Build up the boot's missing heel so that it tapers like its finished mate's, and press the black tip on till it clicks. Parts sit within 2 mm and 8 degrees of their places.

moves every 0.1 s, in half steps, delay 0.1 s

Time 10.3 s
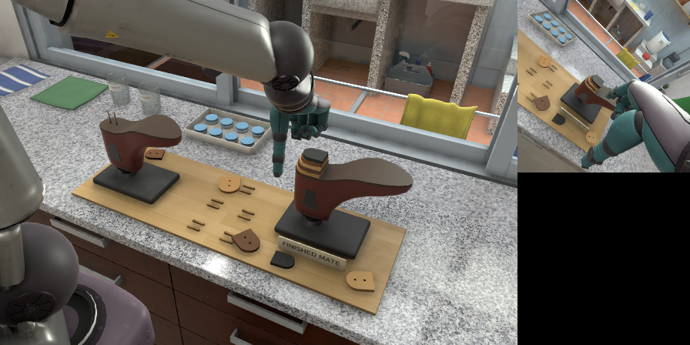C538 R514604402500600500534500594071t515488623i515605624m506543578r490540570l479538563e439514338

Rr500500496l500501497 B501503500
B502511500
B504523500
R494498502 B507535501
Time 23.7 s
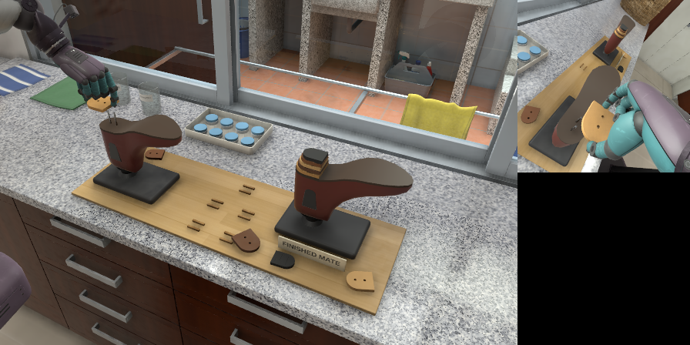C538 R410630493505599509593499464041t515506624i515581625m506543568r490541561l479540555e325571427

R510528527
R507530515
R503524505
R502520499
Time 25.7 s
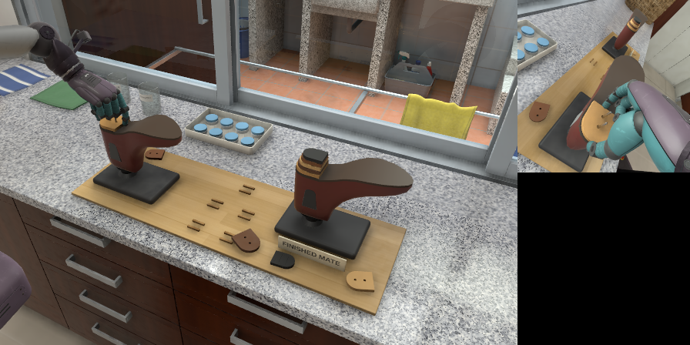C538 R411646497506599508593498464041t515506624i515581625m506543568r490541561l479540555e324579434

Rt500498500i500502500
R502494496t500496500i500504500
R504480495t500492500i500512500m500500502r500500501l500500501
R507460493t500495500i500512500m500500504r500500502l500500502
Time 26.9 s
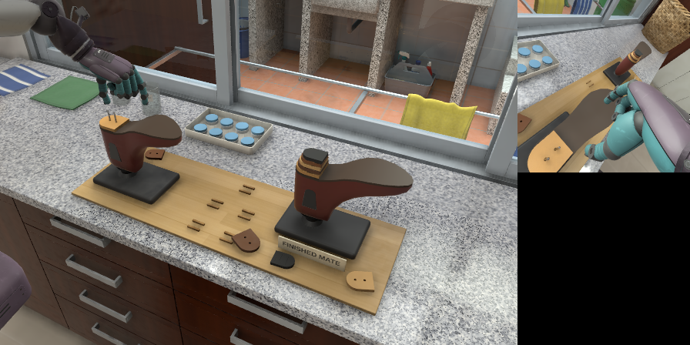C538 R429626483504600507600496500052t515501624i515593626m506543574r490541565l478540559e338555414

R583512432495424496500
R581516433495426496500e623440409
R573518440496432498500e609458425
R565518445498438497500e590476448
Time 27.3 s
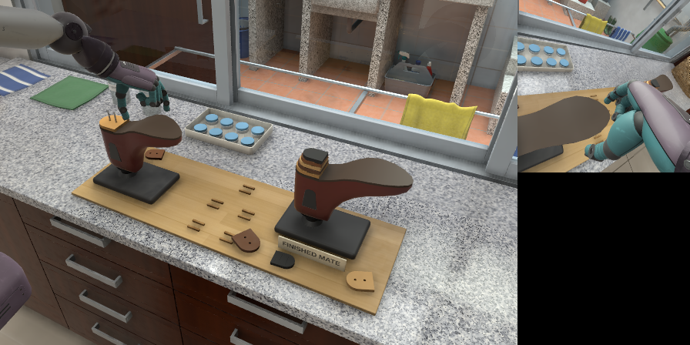C538 R444629470502600505588496548052t515501624i515593626m506543574r490540566l479539560e358544399

R559520451498444497500e576488467
R555520456498448497500
R553522457498452497500
R552524458499450498500
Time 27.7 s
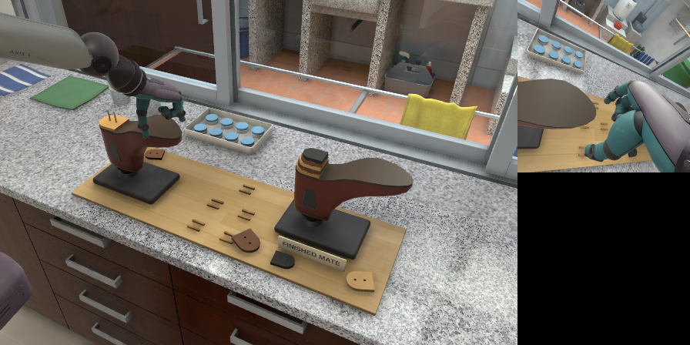C538 R452632464502600504571496571052t515501624i515593626m506543574r490540566l479539560e370543395

R557530452497442499500
R567538449497434499500
R574546445499428498500
R576552443499424498500
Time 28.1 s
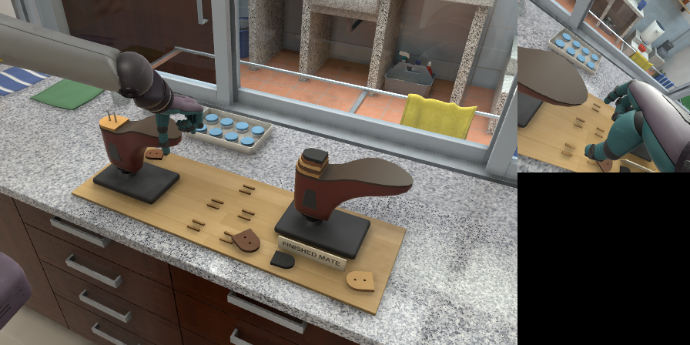C538 R462638456501600502543498590052t515501624i515593626m506543574r490540566l479539560e384546400

R574558445499424498500
R572560446497424499500e629564537
R569566448498424501500e630574530
R565570450498424501500e628584524
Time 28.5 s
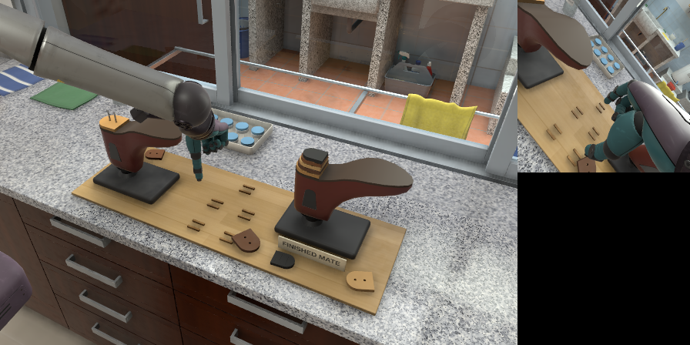C538 R475648447501600501499499600052t515501624i515593626m506543574r490540566l479539560e406555406

R567582449498428501500
R571592448498438501500
R569596452498458501500
R559592458500476500500
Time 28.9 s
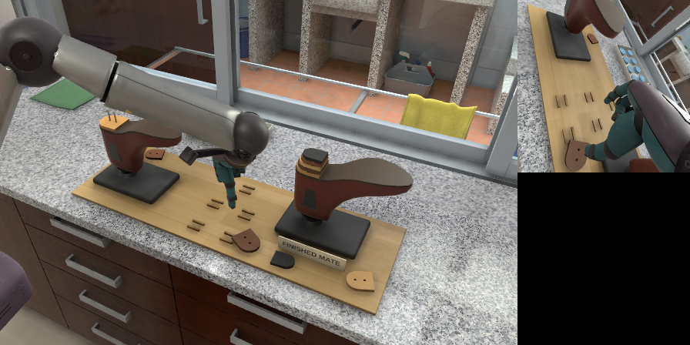C538 R489664438500600500457500590052t515501624i515593626m506543574r490540566l479539560e427572407

R542574469
R528556478
R516532488
hold
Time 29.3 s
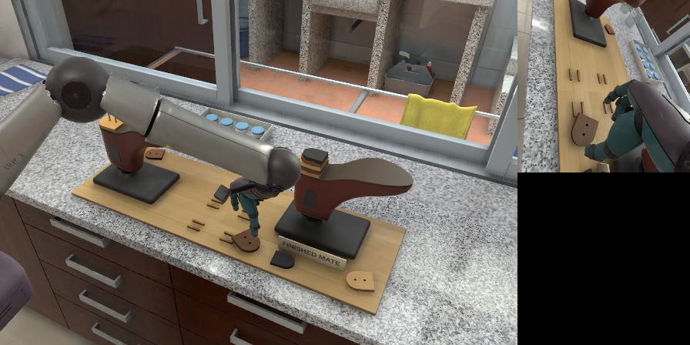C538 R496675434500600500453500588052t515501624i515593626m506543574r490540566l479539560e435582406

hold
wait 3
R496498500
R494498501
hold
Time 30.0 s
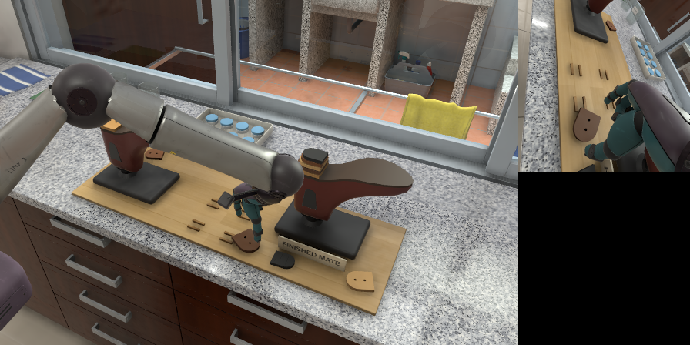C538 R496676434500600500453500588052t515501624i515593626m506543574r490540566l479539560e435582406

hold
hold
hold
R499508498499500503500t499504500i500498500
R500522500499500506500m500500498r500500499l500501498
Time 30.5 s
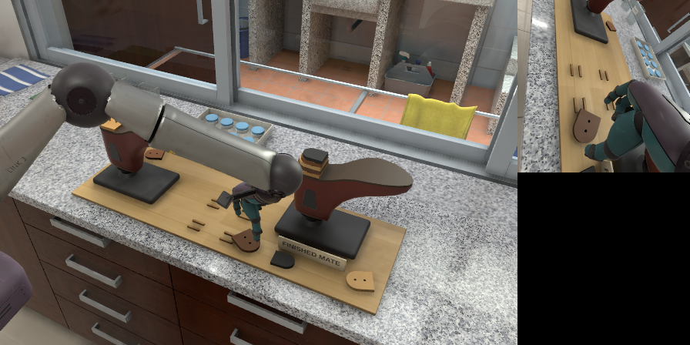C538 R496676434500600500453500588051t515501624i515592626m506543574r490540566l479539560e436582406

R500538500499500510500t500503500m500501500r499500500l500501500
R501546502499500513500t500499500i500499500m500500501r500500501
R500548500t500499500r500500501l500500501e523548507
R500544500
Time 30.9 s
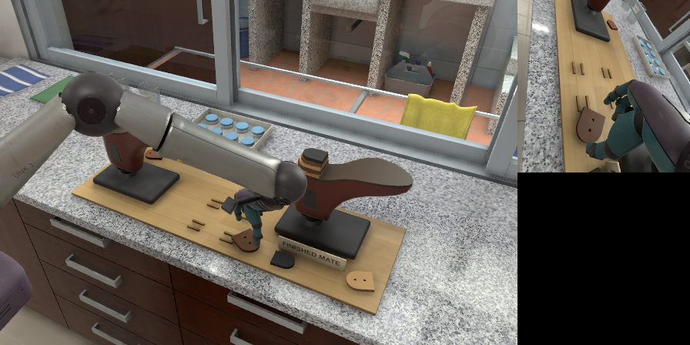C538 R496682434494600499453498588048t515504624i515590625m506544574r490540566l479540559e440589406

R497536499
R497526499
R496516498
hold
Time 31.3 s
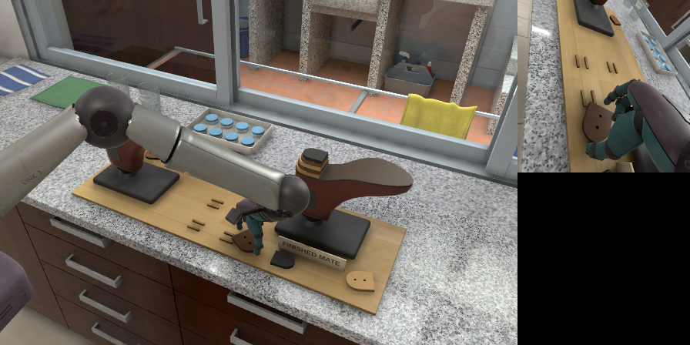C538 R496689434493600499453497588048t515504624i515590625m506543574r490540566l479539560e441593407

hold
R497500499t500506500i500496500
hold
R496498500i500496500
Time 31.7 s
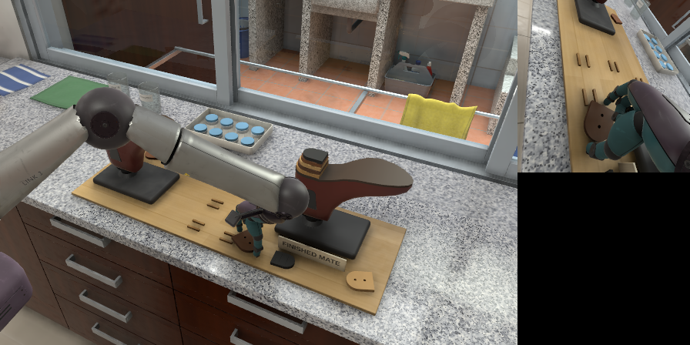C538 R496689434493600499453498588044t515506624i515587625m506543574r490540566l479539560e441593407

Rt500506500i500495500
hold
Rt500505500i500495500
Rt501500500i500499500
Rt501505500i501496500m500500499r500500499l500500499
Rm500500497r500500497l500500497
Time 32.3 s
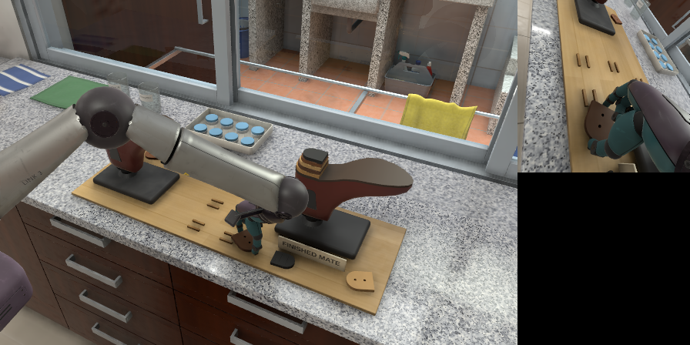C538 R496689434493600499453498588038t515510624i515582626m506543574r490540566l478539559e441593407

Ri500496500
Rt500505500i500495500m500500497r500500497l501500497
Rm500500497r500501498l501501498
R497488499r500501498
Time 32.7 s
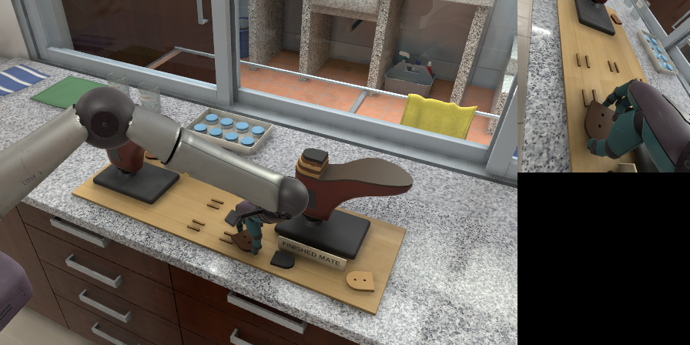C538 R496689434493600499453497588037t515510624i515582626m506543570r490540562l479540556e441593407

R499470498
R497442499
R492416503
R484390508500508500500i500496500m500500499
